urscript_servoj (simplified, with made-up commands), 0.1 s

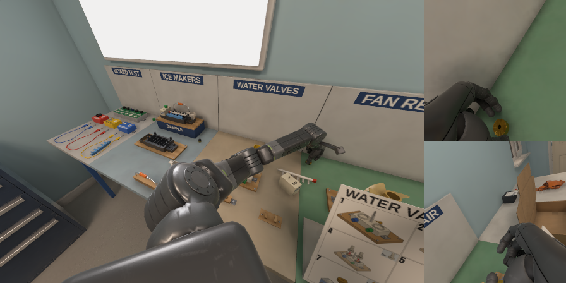R joints 79 11 -59 95 23 -85 121, 608 57 333, 49 66 -57, 80 -60 0, 19, tips 17 23 106, 17 71 108, 6 43 74, -10 40 66, -21 39 59. L joints 53 33 -23 56 30 -65 15, 657 426 36, 0 -1 -100, -97 -26 0, 36, tips 15 -21 125, 24 -72 126, 6 -72 125, -10 -40 66, -21 -39 59. Torso joints 296. Base. Head 72 38. Camera 39 85 579, 22 75 -62, 95 -30 -4
right: servoj([1.3770, 0.1993, -1.0223, 1.6539, 0.4026, -1.4751, 2.1046])
right: rq_move(204)
right: set_thumb([0.017, 0.023, 0.106])
right: set_index([0.017, 0.071, 0.108])
right: set_middle([0.006, 0.043, 0.074])
right: set_ring([-0.010, 0.040, 0.066])
right: set_little([-0.021, 0.039, 0.059])
left: servoj([0.9291, 0.5684, -0.4057, 0.9748, 0.5290, -1.1282, 0.2559])
left: rq_move(161)
left: set_thumb([0.015, -0.021, 0.125])
left: set_index([0.024, -0.072, 0.126])
left: set_middle([0.006, -0.072, 0.125])
left: set_ring([-0.010, -0.040, 0.066])
left: set_little([-0.021, -0.039, 0.059])
set_torso([0.296])
set_base([0.000, 0.000, 0.0000])
set_head([1.2623, 0.6550])

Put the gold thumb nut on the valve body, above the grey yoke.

right: servoj([1.3770, 0.1997, -1.0219, 1.6552, 0.4028, -1.4756, 2.1048])
right: rq_move(203)
right: set_ring([-0.010, 0.041, 0.066])
left: servoj([0.9133, 0.5670, -0.4017, 0.9473, 0.5313, -1.0874, 0.2410])
left: set_middle([0.006, -0.073, 0.125])
left: set_ring([-0.010, -0.041, 0.066])
left: set_little([-0.021, -0.039, 0.060])
set_base([0.000, 0.000, 0.0003])
set_head([1.2607, 0.6549])
